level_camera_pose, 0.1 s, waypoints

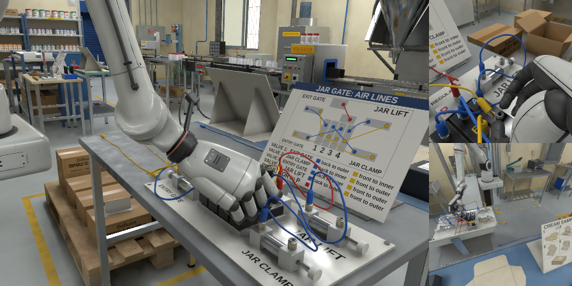R 82 330 647, 33 83 46, 83 -2 -55, 10, tips 24 43 155, 25 90 156, 9 60 106, -14 57 94, -30 55 84. Base. Camera 390, 1 29 96, 100 -2 0
R521582412533583546583498445010t500500500i500500500m500500500r500500500l500500500 B500500500

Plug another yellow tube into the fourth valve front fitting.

R520578409532582548584499446012t500501500i500499500m499505504 B499499500
